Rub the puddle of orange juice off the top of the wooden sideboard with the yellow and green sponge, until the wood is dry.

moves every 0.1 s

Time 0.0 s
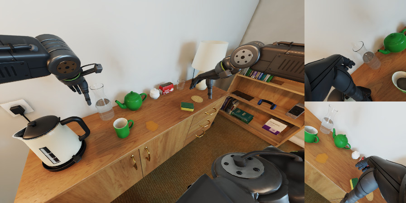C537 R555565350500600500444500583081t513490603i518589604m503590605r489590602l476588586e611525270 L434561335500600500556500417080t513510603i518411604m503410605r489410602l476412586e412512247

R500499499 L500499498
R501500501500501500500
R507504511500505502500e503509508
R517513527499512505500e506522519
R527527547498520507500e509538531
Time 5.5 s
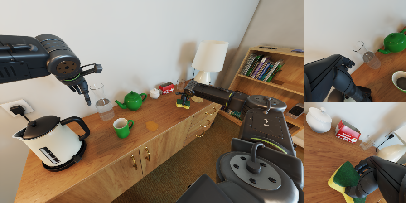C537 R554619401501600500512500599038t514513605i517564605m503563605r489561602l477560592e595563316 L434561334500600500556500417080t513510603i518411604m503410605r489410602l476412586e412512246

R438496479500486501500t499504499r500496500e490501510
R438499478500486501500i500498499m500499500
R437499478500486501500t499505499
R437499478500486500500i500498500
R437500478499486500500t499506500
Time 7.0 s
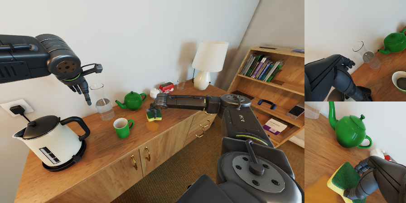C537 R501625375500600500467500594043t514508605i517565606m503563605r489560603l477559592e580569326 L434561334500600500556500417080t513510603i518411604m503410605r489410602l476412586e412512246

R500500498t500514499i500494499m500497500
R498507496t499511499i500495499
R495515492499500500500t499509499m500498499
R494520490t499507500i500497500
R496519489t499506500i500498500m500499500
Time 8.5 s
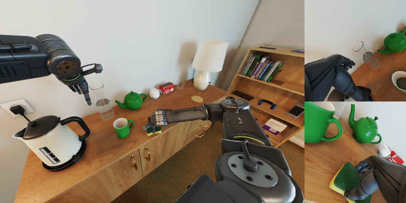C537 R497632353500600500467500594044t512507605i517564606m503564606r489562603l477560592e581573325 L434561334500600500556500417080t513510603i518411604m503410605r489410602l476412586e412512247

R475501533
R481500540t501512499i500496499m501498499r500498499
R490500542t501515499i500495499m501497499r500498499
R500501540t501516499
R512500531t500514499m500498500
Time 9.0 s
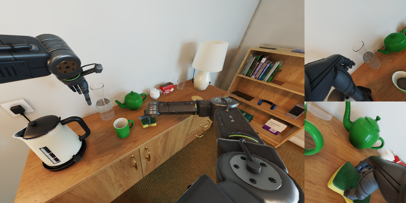C537 R492632369500600499467501594040t514509605i517562605m504562605r489561602l477559592e573574329 L434561334500600500556500417080t513510603i518411604m503410605r489410602l476412586e413512247

R522500519t500511499i500498500m500499500r500499500
R529500501t499509499i500499500
R530501484t498507500
R527501469m500499500r500499500
R522501460t498505500i500497500r500499500
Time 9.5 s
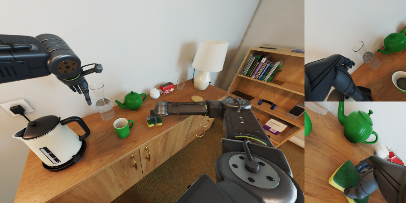C537 R503632366500600500467500594041t514510605i517565606m504563605r489562602l477560592e582571325 L434561334500600500556500417080t513510603i518411604m503410605r489410602l476412586e413512246

R513501457
R504501458m500499500r501499500
R492501466
R482501476i501497500e486504509
R474501494t499505500r500499499e477507514
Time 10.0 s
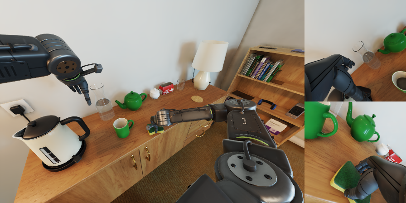C537 R501632352500600500467500595043t513509605i517566606m504564606r490563603l477560592e585571323 L434561334500600500556500417080t513510603i518411604m503410605r489410602l476412586e412512246

R471501510e472506516
R474501525e473507514
R480501534t501510499i500497499m500498499r500499500
R488500539t501515499i500495499m500497499
R497500538t501520498i500493499m500496499
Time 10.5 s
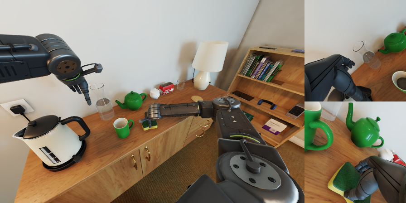C537 R493632364500600499467501594042t513508605i518563605m504563605r489563602l477560592e575573328 L434561334500600500556500417080t513510603i518411604m503410605r489410602l476412586e413512247

R508500530
R518498521t500514499i500496500m500498500
R526488516t500510499i500498500
R532477516t499507500m500499500l500499500
R540470519t499506499i500498499
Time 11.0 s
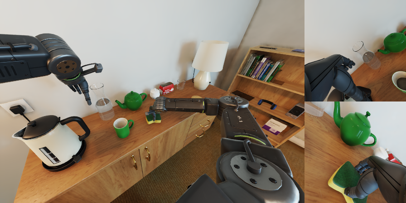C537 R502628373500600499467501594039t514511605i518563606m504563606r489564602l477559592e579571326 L434561334500600500556500417080t513510603i518411604m503410605r489410602l476412586e413512246

R546469521t499506499r500499500
R546474521t499506499
R539481518m500499500
R524488511t499506500i500497500r500499500
hold
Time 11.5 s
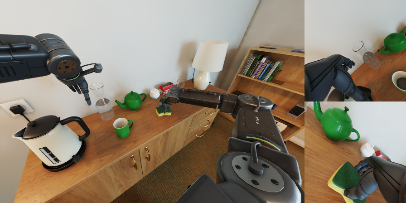C537 R518619381500600499467500594043t514509605i518564605m504564606r489564602l477559592e590565320 L434561334500600500556500417080t513510603i518411604m503410605r489410602l476412586e412512246

R503498500
Ri500497500
hold
hold
hold
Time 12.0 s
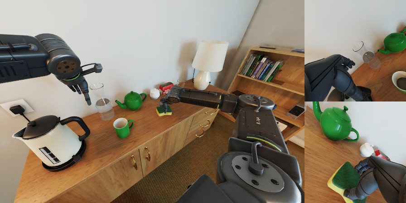C537 R518619381500600499467500594043t514508605i518565606m504564606r489564602l477559592e590564319 L434561334500600500556500417080t513510603i518411604m503410605r489410602l476412586e412512246

hold
R500500499
hold
hold
hold
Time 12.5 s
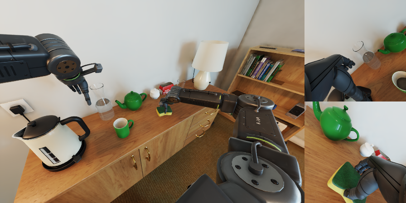C537 R518619381500600499467501594043t514508605i518565606m504564606r489564602l477559592e590565319 L434561334500600500556500417080t513510603i518411604m503410605r489410602l476412586e412512246

R511499504500504500500
R524499510500508500500
R540499518501513500500
R550498523501517499500
R556498526501519499500
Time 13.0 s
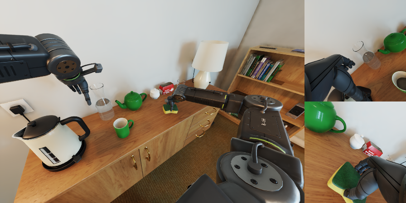C537 R532619388500600500483500599043t514508605i518565606m504564606r489564602l477559592e594563317 L434561334500600500556500417080t513510603i518411604m503410605r489410602l476412586e412512246

R558498526500519499500
R559499526500519500500
R558500526501519500500
R557504526501520499500
R553510525501519499500
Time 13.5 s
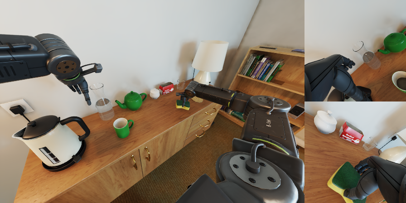C537 R558620400500600500512501599043t513508605i518565606m504564606r489564602l477559592e596562314 L434561334500600500556500417080t513510603i518411604m503410605r489410602l476412586e412512246

R541519519501513499500
R526526512501507499500e493504507
R513525505
R505520501
R501511499
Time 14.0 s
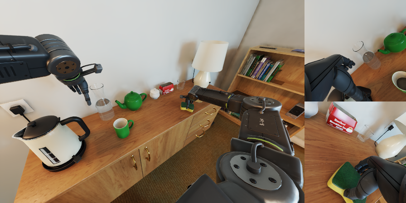C537 R567630405500600500521500598043t514508605i518565606m504564606r489564602l477559592e594564316 L434562334500600500556500417080t513510603i518411604m503410605r489410602l476412586e412512246

hold
hold
hold
Rt499505500i500499500m500500499r500501500l500502501
Rt499497501i500508501m500509500r500509501l500510501
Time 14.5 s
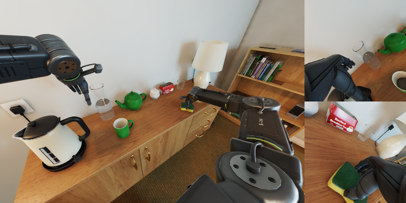C537 R567631405501600500521500598045t513507605i518566606m504565606r489566603l477561592e594565316 L434562334500600500556500417080t513510603i518411604m503410605r489410602l476412586e412512246

Rt499488500i500516500m500518500r500517500l499519498
Rt499487499i500517499m500519499r500518500l499519496
Rt500489499i500513499m500514499r500513499l501515495
Rt500494499m500506499l501507497
Rt500499500l501502499
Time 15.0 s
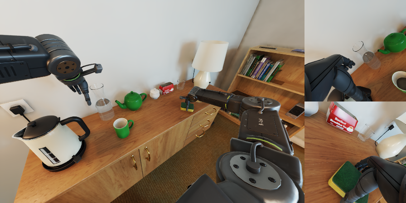C537 R567631405501600500521500598081t513492604i518586605m504586605r489586602l477583588e594565316 L434562334500600500556500417080t513510603i518411604m503410605r489410602l476412586e412512246

hold
R500494499
R500486499
R500473498
R499459496
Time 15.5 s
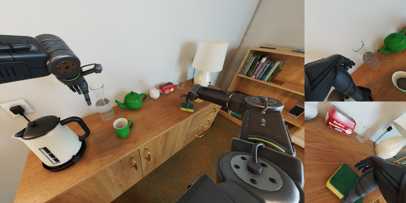C537 R567625405501600500521499598080t513493604i518586605m504586605r489586602l477583588e595564316 L434562334500600500556500417080t513510603i518411604m503410605r489410602l476412586e412512246

R498451491
R497449483
R496452474
R494456466
R493463463
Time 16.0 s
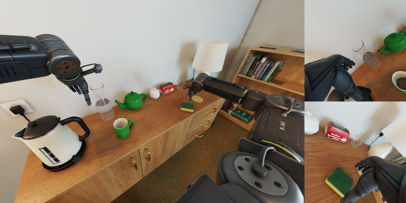C537 R565605396501600501521499598080t513493604i518586605m504586605r489586602l477583588e601559309 L434562334500600500556500417080t513510603i518411604m503410605r489410602l476412586e412512246

R494470465
R496480474
R497488485
hold
hold
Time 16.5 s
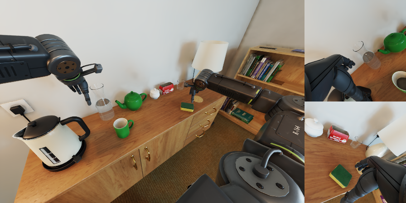C537 R564598388501600501521499598080t513493604i518586605m504586605r489586602l477583588e605556304 L434562334500600500556500417080t513510603i518411604m503410605r489410602l476412586e412512246

hold
hold
hold
hold
hold
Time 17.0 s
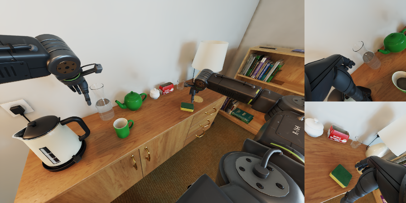C537 R564598388501600500521500598080t513493604i518586605m504586605r489586602l477583588e605556304 L434562334500600500556500417080t513510603i518411604m503410605r489410602l476412586e412512246

hold
hold
hold
hold
hold
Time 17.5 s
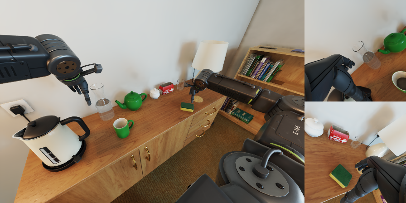C537 R564598388501600500521500598080t513493604i518586605m504586605r489586602l477583588e605556304 L434562334500600500556500417080t513510603i518411604m503410605r489410602l476412586e412512246

R500499499
hold
hold
hold
hold
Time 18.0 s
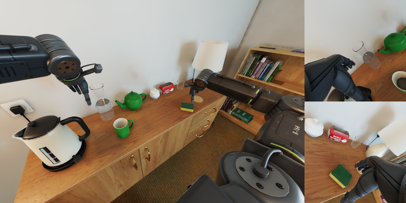C537 R564598388501600500521500598080t513493604i518586605m504586605r489586602l477583588e605556304 L434562334500600500556500417080t513510603i518411604m503410605r489410602l476412586e412512246

done
